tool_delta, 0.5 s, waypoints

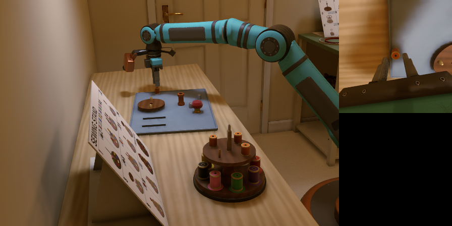R -94 539 1647, 1 100 -1, 26 -1 -97, 35. Camera 601, -2 39 92, 100 6 0

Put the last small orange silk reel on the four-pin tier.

R500500530501499500500
